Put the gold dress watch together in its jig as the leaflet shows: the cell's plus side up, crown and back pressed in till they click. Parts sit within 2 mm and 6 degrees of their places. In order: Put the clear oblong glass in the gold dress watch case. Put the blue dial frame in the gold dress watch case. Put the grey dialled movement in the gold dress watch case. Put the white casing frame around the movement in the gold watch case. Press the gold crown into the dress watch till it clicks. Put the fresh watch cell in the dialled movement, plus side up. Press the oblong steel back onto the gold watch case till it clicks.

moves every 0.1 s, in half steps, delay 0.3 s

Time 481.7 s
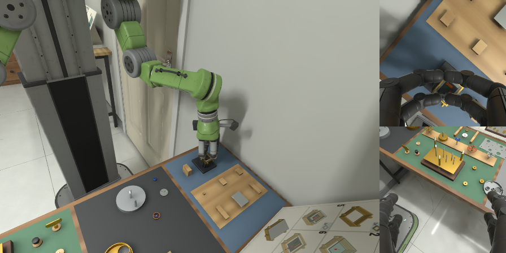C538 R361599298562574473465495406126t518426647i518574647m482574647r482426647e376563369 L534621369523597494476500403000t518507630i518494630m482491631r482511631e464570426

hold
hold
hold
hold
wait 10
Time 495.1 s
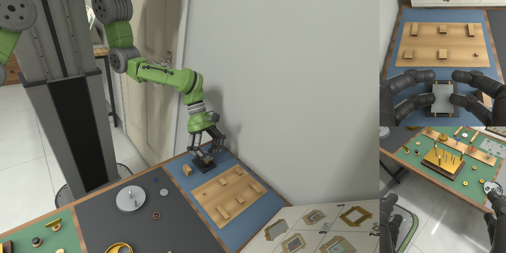C538 R361599298562574473465495406126t518426647i518574647m482574647r482426647e376563369 L533619364538577448419500442020t518519631i518482630m482482630r482518630e447574441

L499514502
L498518504
L498520504501500503500
L498518504r500500502
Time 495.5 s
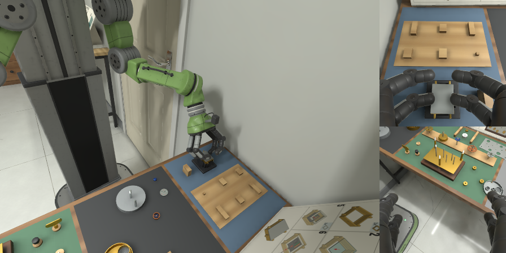C538 R361599298562574473465495406126t518426647i518574647m482574647r482426647e376563369 L533620364538576448419501442021t518519631i518482631m482482630r482518630e447574441

L498510504m500500502
L498502504
L498494504m500500502
L499490502
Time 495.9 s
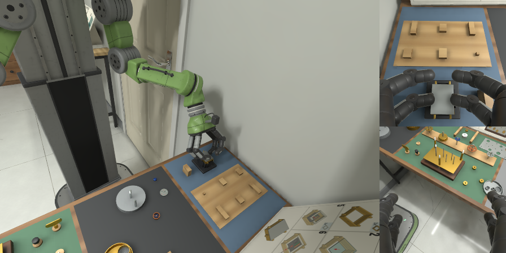C538 R361599298562574473465495406126t518426647i518574647m482574647r482426647e376563369 L533620364538577448419500442021t518519631i518482631m482482629r482518629e447574441

hold
L499496502m500500499
Lr500500499
hold
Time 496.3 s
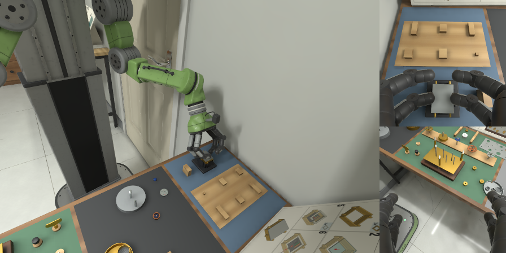C538 R361599298562574473465495406126t518426647i518574647m482574647r482426647e376563369 L533619364537577448419500442021t518519631i518482631m482481631r482519631e447574441

hold
L499504502
L499506502
L499506502
hold
L500502500500498500500
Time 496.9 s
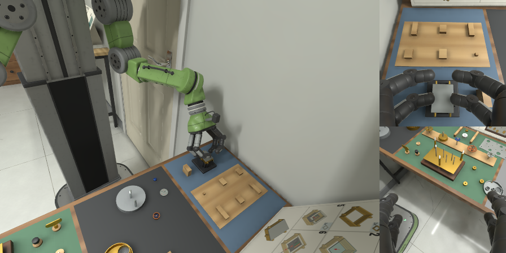C538 R361599298562574473465495406126t518426647i518574647m482574647r482426647e376563369 L533619364537577448419500442021t518519631i518482631m482482630r482519630e447574441

L500500500500496500500
hold
hold
hold
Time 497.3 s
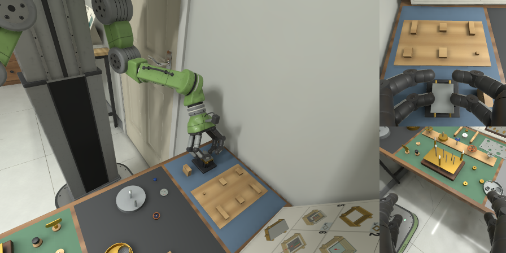C538 R361599298562574473465495406126t518426647i518574647m482574647r482426647e376563369 L533620364538577448419500441021t518519631i518482631m482482630r482518630e447574441

L499504502
L499508502500498500500
L499508502500496500500
L501506503500496500500m500500501r500500501
L501506503500496500500
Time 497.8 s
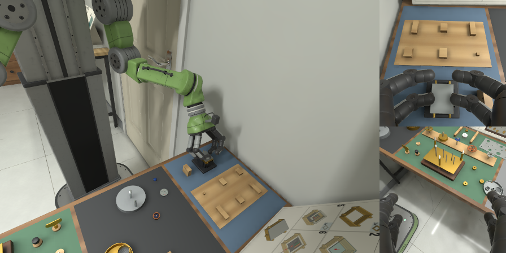C538 R361599298562574473465495406126t518426647i518574647m482574647r482426647e376563369 L533620364539577449420500440021t518519631i518482631m482482630r482518630e447574441

hold
Lr500500502
Lm500499502
Lr500501502
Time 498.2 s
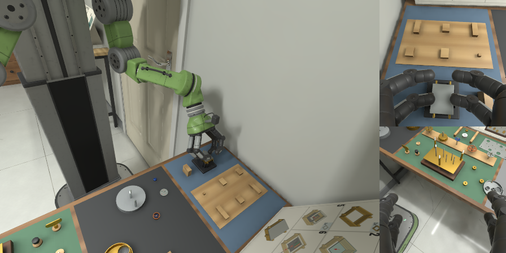C538 R361599298562574473465495406126t518426647i518574647m482574647r482426647e376563369 L533620364540577450422500438021t518519631i518482631m482482630r482518630e447574442

L499508502
hold
L499514502
L499520502
L499526502
L499530502
L498532504r500502503
L498534504m500499503
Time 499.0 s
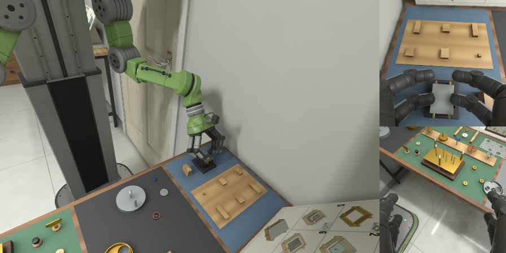C538 R361599298562574473465495406126t518426647i518574647m482574647r482426647e376563369 L533620364541576450422500438021t518519631i518482631m482482630r482518630e447574442

Lr500502504
Lm500499504r500502505
hold
Lm500498505
L498534504r500502506
L498538504m500498505
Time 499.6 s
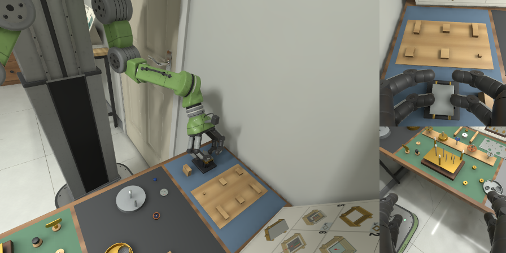C538 R361599298562574473465495406126t518426647i518574647m482574647r482426647e376563369 L533620364541576450422501438021t518519631i518482631m482482629r482518629e447574441

L498542504m500498505r500503506
L498546504
L498550504m500498506
Lr500503507
hold
Lr500504507
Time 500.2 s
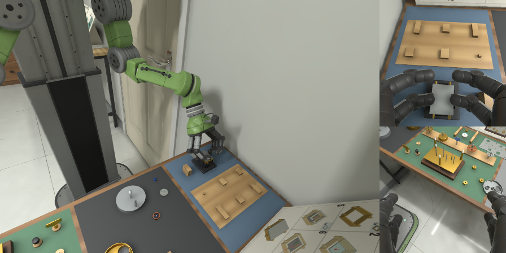C538 R360599298562574473465495406126t518426647i518574647m482574647r482426647e376563369 L533620364541576449422501438021t518519631i518482631m482482629r482518629e447574441

Lm500497506
L498548504m500497507
L498538504r500504508
L498528504
L499516502m500496506
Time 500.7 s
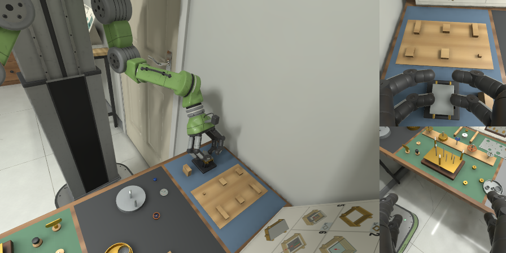C538 R360599298562574473465495406126t518426647i518574647m482574647r482426647e376563369 L533620364541576450422501438021t518519631i518482631m482482629r482518629e447574441

L499508502r500505506
L500502500m500495504
L501498498500500500500t500497500i500503500m500504501r500496501
L505498493508502508500t500494500i500505500m500505498r500495498
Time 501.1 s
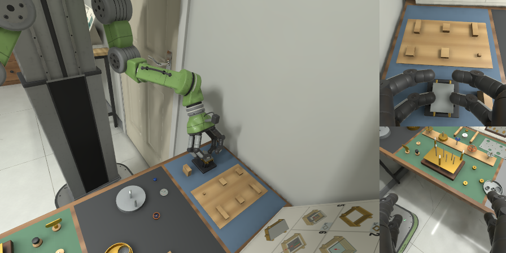C538 R361599298562574473465495406126t518426647i518574647m482574647r482426647e376563369 L533619364540577450422500438021t518519631i518482631m482483633r482518633e447574441

L508500491516502513500i500505500m500506496r500494496
L509502489522500516500t500496500i500504500
L509502489525500519500t500500499i500502499m500505497r500495497
L508502491526502520500t500500499i500501500m500501500r500499500
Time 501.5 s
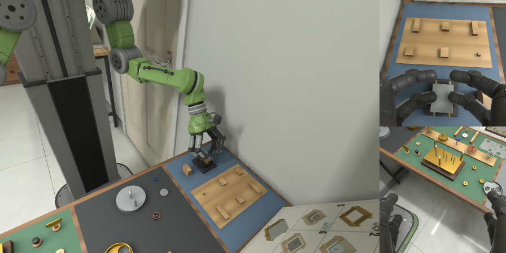C538 R361599298562574473465495406126t518426647i518574647m482574647r482426647e376563369 L533619364536581454421500438014t518515631i518485631m482485633r482515633e449574440

L508502491525502519500i500502499m500502499r500498499
L508502491525502519500t500499500i500500501m500499500r500501500
L507504490526502522500m500499500r500501500
L507504490526502522500i500499500
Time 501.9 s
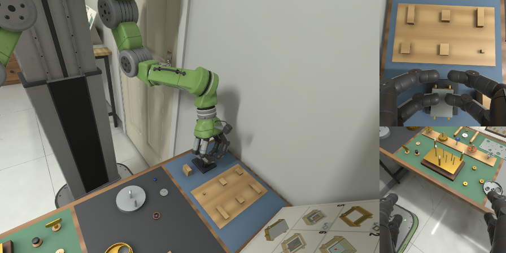C538 R361599298562574473465495406126t518426647i518574647m482574647r482426647e376563369 L535620361524592470421501439010t518513630i518488630m482489630r482511630e460572431

L508504491525502519500
L508506492523502518500
L505506493521500517500
L503502497513500510500
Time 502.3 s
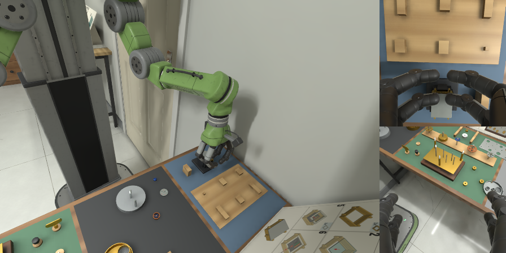C538 R361599298562574473465495406126t518426647i518574647m482574647r482426647e376563369 L536621359509599488420500440009t518512630i518488631m482488630r482511630e472567420

Le506502492
hold
hold
hold
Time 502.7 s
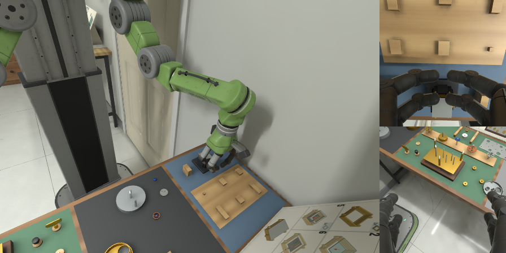C538 R362599298562574473465495406126t518426647i518574647m482574647r482426647e376563369 L537623358499600500420500441009t518512630i518488630m482488630r482512630e481561411

hold
hold
hold
L499504502e500490500
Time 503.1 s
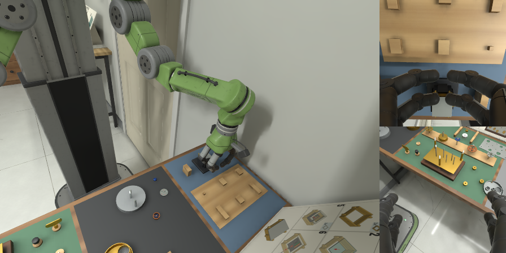C538 R361599298562574473465495406126t518426647i518574647m482574647r482426647e376563369 L537623358500600500420500441009t518512630i518488630m482488630r482512630e481562411

L499510502
hold
L496502505
hold
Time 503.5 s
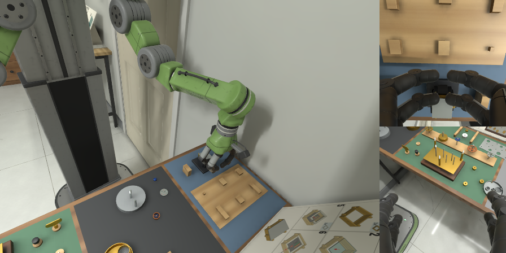C538 R361599298562574473465495406126t518426647i518574647m482574647r482426647e376563369 L537623358499600500419500441009t518512630i518488630m482488630r482512630e481561411

L498500506
L498498506
L498498506
L496500505
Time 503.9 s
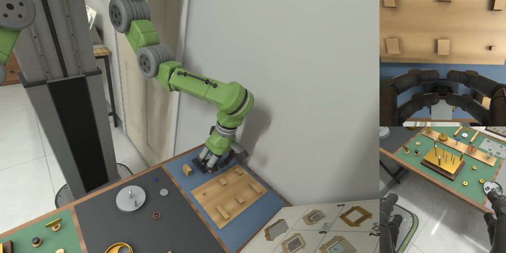C538 R361599298562574473465495406126t518426647i518574647m482574647r482426647e376562369 L537624359500600500420500441009t518512630i518488630m482488630r482512630e481561411

L495500507
L494500508
hold
L494502508
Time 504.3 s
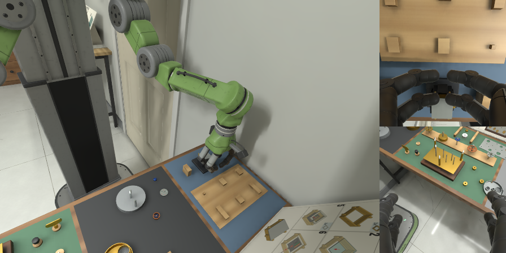C538 R361599298562574473465495406126t518426647i518574647m482574647r482426647e376562369 L537624359500600500419500441009t518512630i518488630m482488630r482512630e480561412

hold
hold
hold
L494506508r500501501
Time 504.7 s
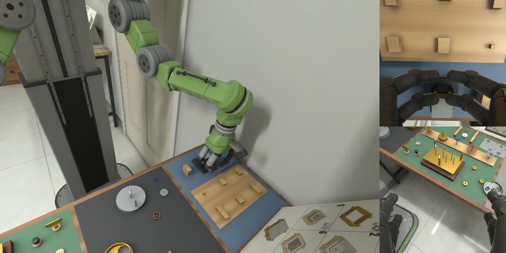C538 R361599298562574473465495406126t518426647i518574647m482574647r482426647e376562369 L536623359500600500419500441009t518512630i518488630m482488630r482512630e480561412

L494508508m500499501
L493508510
hold
L498504506
hold
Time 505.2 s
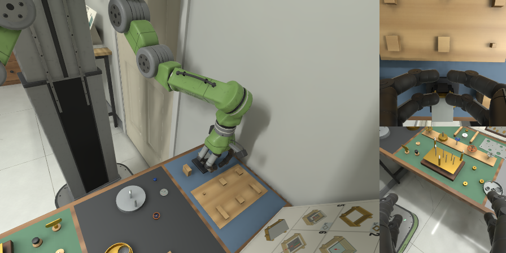C538 R361599298562574473465495406126t518426647i518574647m482574647r482426647e376562369 L536624360500600500419500441009t518512630i518488630m482488631r482512630e479562412

hold
hold
hold
L499500502
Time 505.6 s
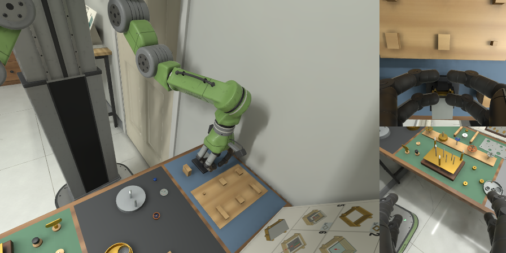C538 R361599298562574473465495406126t518426647i518574647m482574647r482426647e376562369 L536624360500600500420500441009t518512630i518488630m482488631r482512630e479562412

L502496501m500500499
L502490501m500500499r500502501
L500486500497500497500t500503501i500497501m500497500r500504501
L496486505489500491500t500508501i500492501m500491501r500509500
L492488509482500486500t500513501i500488500m500488500r500512499
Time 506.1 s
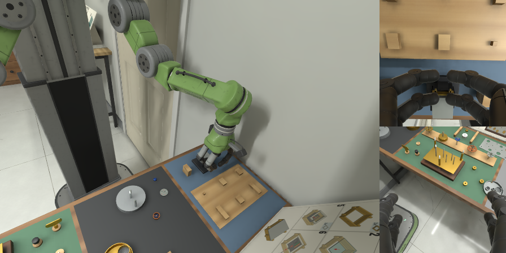C538 R361599298562574473465495406126t518426647i518574647m482574647r482426647e376562369 L536624360499600500420500441009t518512630i518488630m482488630r482512631e479562412

L491490511477500484500t500510501m500490500r500509499
L493492512473500482500t500505500
L492492514472500479500t500501499
L492494514474500480500
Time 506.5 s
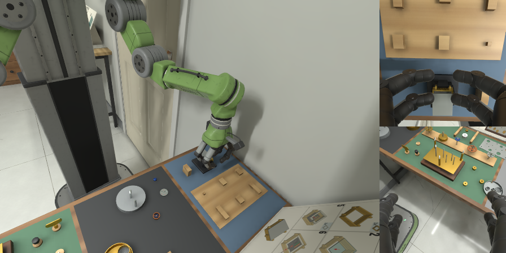C538 R361599298562574473465495406126t518426647i518574647m482574647r482426647e376562369 L535621361507599491420500441027t518522631i518479631m482479631r482522631e475564417

L491494511474500480500
L490494513472500479500
L489496515472500479500
L490496513474500480500
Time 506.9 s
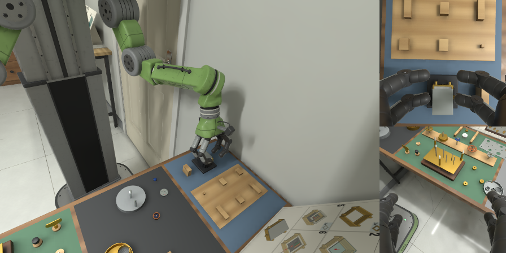C538 R361599298562574473465495406126t518426647i518574647m482574647r482426647e376562369 L534619363521593471420500441034t518525630i518475630m482475631r482525630e463569428

L490496513475500481500
L493496512477500482500
L497498507485500489500
hold
